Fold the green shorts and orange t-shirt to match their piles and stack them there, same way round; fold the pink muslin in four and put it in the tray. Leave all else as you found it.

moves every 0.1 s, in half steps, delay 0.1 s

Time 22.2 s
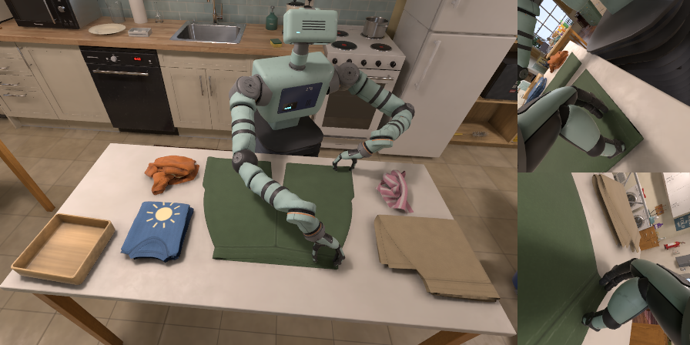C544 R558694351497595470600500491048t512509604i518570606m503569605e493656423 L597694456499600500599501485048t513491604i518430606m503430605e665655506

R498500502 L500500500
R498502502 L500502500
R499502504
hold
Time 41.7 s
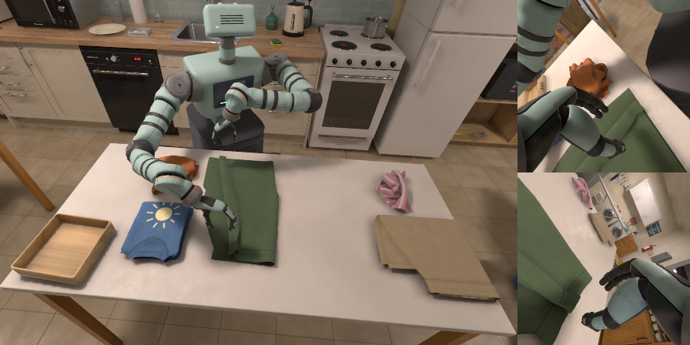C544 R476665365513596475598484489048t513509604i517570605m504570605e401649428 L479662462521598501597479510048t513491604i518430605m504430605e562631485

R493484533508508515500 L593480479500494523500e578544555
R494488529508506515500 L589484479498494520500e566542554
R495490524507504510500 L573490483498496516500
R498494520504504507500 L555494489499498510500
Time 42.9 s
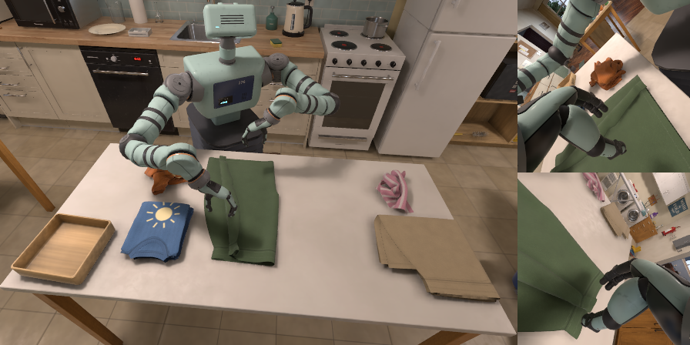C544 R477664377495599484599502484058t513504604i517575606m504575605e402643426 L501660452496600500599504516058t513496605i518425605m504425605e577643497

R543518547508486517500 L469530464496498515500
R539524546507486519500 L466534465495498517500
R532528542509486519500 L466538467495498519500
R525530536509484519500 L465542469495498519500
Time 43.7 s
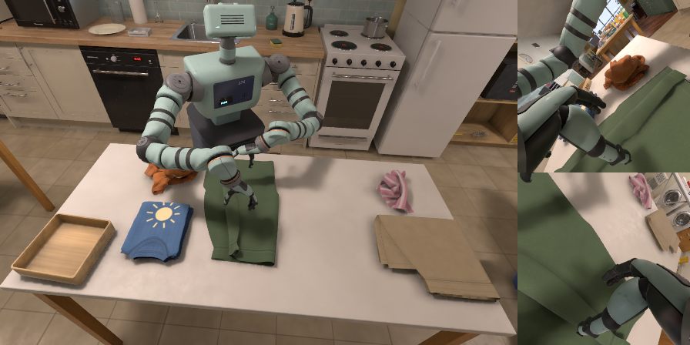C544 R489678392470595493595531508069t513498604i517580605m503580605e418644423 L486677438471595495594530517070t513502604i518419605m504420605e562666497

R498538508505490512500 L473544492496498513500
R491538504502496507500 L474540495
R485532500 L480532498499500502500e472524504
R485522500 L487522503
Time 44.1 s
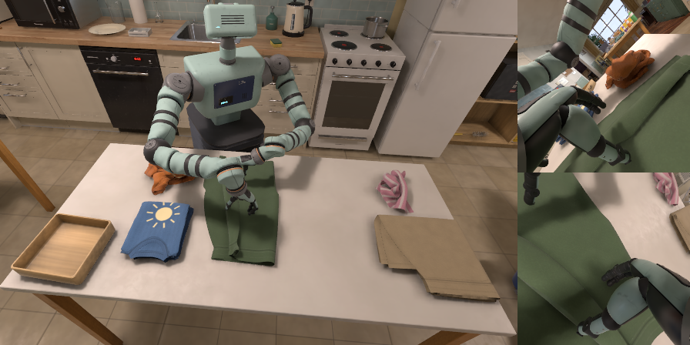C544 R488687393463593494591538514069t513498604i517580605m503580605e419647424 L480687436463593493591537518070t513502604i518419605m504420605e555673499

R489510501 L493510502
hold
hold
hold
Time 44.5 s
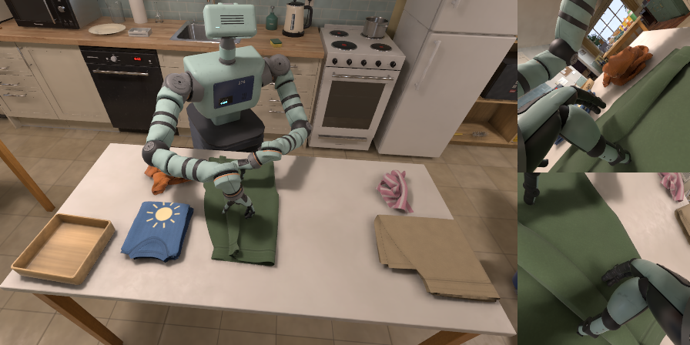C544 R486689393463593494592538514069t513498604i517580605m503580605e418648425 L478690436463593493591537518070t513502604i518419605m504420605e554674500

R496496501 L497498503
R490496499 L491498502
R485496500 L485496500
R481496501 L482496499
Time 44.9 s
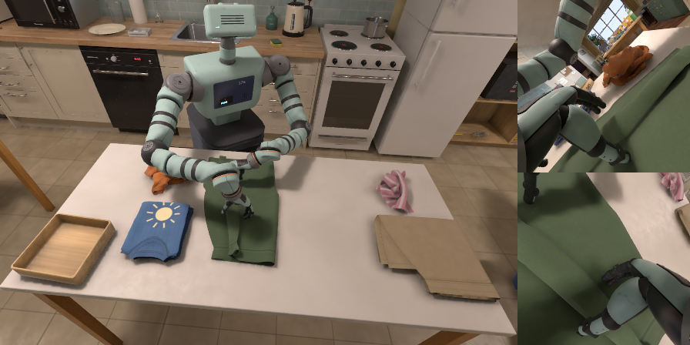C544 R484689392463593494592538514069t513498604i517580605m503580605e416648425 L476690435463593493591537518070t513502604i518419605m504420605e553674499

R476496497 L478496498
R474496497 L474496497
R474496497 L474496497
R472496496 L475496499
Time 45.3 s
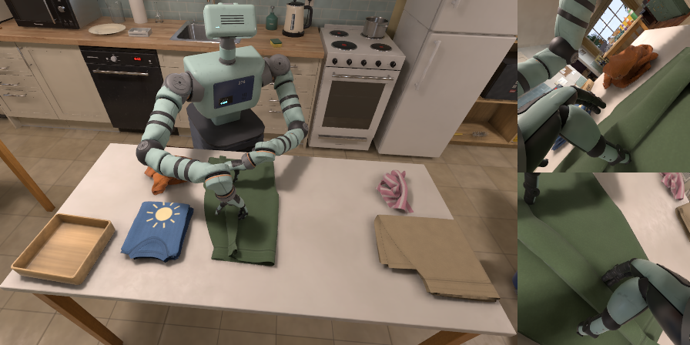C544 R478689391463593494592538514069t513498604i517580605m503580605e412648425 L471690434463593493591537518070t513502604i518419605m504420605e549673497

R473498499 L475498499
R473496499 L474498497
R474496497 L474496497
R474496497 L475496499
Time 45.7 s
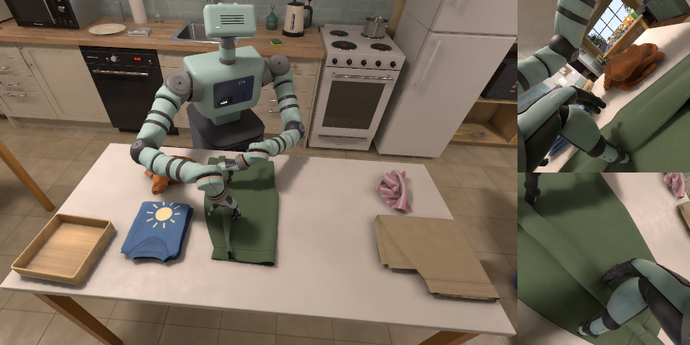C544 R472689390463593494592538514069t513498604i517580605m503580605e407647426 L465690433463593493591537518070t513502604i518419605m504420605e545673495

R473496499 L475496499
R473496499 L473496499
R474496497 L473496499
R476496497 L476496497
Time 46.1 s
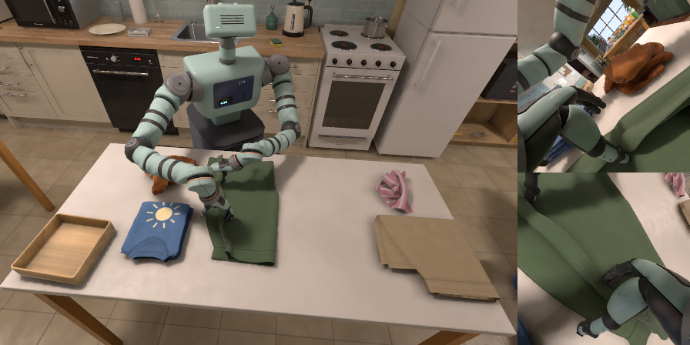C544 R466689389463593494592538514069t513498604i517580605m503580605e402647427 L459690432463593493591537518070t513502604i518419605m504420605e541672493

R473496499 L473496499
R473496499 L473498499
R474496497 L471496498e480486488
R472494496 L471494498e488478484
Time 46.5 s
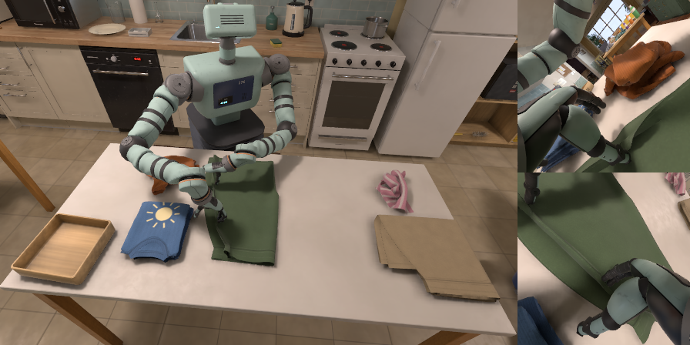C544 R460689387463593494592537514070t513498604i517580605m504581605e398646428 L453690431463593493591537518070t513503604i518419605m504420605e536670491

R473494499 L473492499e488478484
R475494499 L475492499t500499500e487482486
R479490500 L479490500e489482488
R481486503 L485486502e493482490
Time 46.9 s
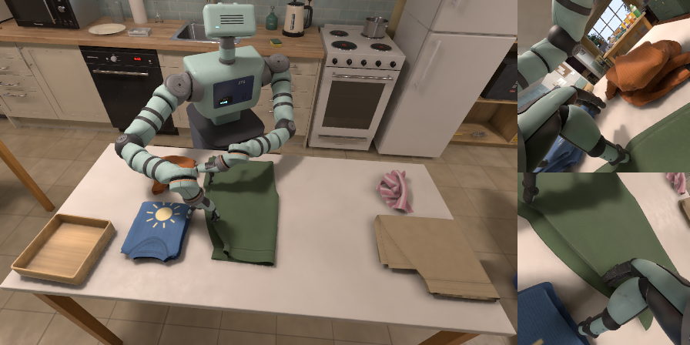C544 R455688387463593494592537514070t513498604i517580605m503581605e394645429 L447689430463593493591537518069t513502604i518419605m504420605e534666488

R484480504500500500500 L486480504e497480489
R486476504 L488476505e499478487
R489472503 L491472504e500476485
R491472502 L493472502e501476488
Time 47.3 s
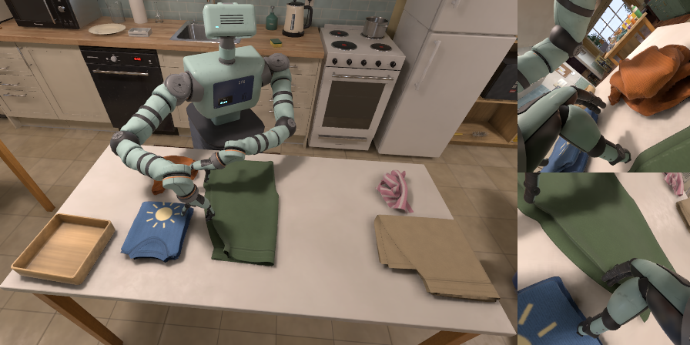C544 R451684387463593494592537514070t513498604i517580605m503581605e391642430 L444684430463593493591537518069t513501604i518419605m504420605e534661485

R493476502 L495476503e503478490
R495482503 L497482503e502482492
R499488504 L501490502
L501494502
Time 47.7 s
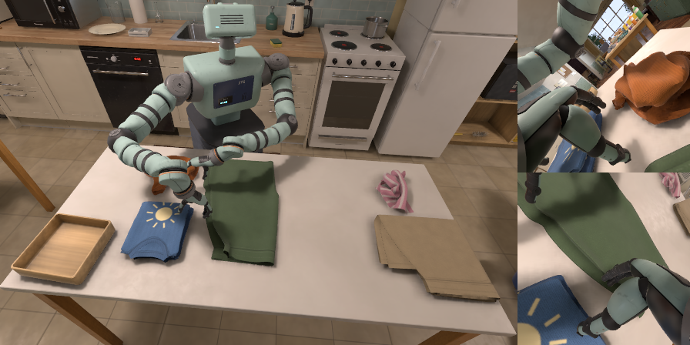C544 R450681387463593494592537514070t513498604i517580605m503581605e391640430 L444681430463593493591537518069t513501604i518419605m504420605e535657483

hold
hold
R500492506501504498500t500502500 L512492503501496498500t500499500m500501500
R502486509499510498500t500510501i500495501m500497500 L524488503501492498500t500491501i500505501m500503500
R503480513499518496500t500502500i500498500m500498500 L537482500501490496500t500498500i500502500
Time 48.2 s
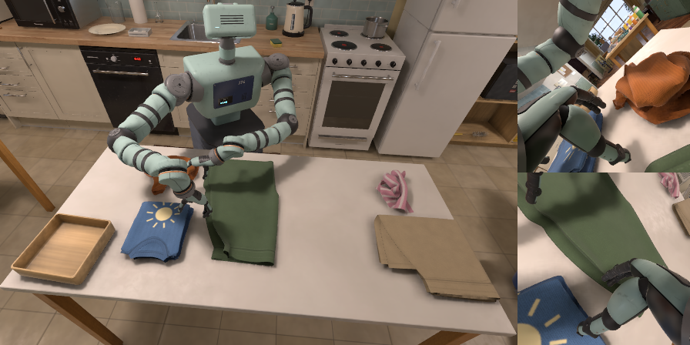C544 R450680387464593495592537512069t513499604i517580605m503581605e390639430 L445680430464593493591537520068t513501605i518420605m504420605e538656483

R501478517500524494500t500508500i500495500m500497500 L548480499502486494500t500493500i500504500m500503500
R503476519498526491500t501516499i500489500m500494500 L556478499502482492500t500484499i499510500m500506500
R502474521498528491500t500497500i500501500m500499500 L561476498504482493500t500499500i499500500m500501500
R502474523498530491500 L561476498504482493500t500507499i500497499m500498500
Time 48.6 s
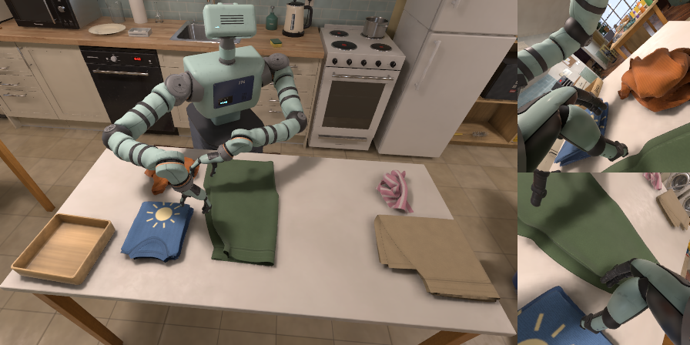C544 R451676391468595500595532495049t513512605i517571606m504576605e384636433 L456677429469595490590532531050t513489605i517427606m504425605e549652484

R502476521498530491500 L557478497505480491500t500511500
R502480521500530492500 L555482497503480490500
R504482524500530492500e482496512 L555486497502480492500i500499500
R504486524498530491500 L552488498504480493500
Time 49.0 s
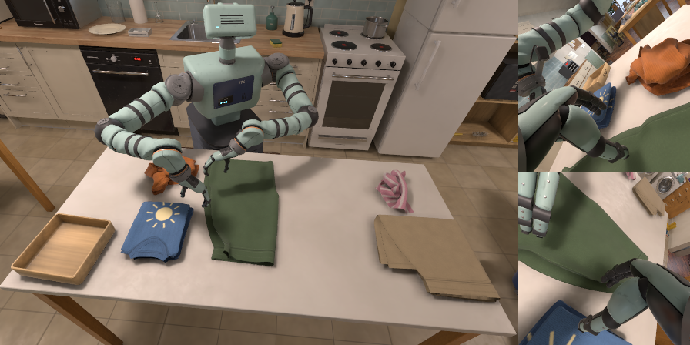C544 R451671395475597506593526473064t513501605i517577606m504577605e379633436 L469673428477597488586526545064t513499605i518422605m504422605e559647486

R504490522498530491500 L551490498505482491500
R504494524498530493500 L549494497504480493500
R503496526497530495500 L547496497504478495500
R506496524495530496500 L547496497505478497500
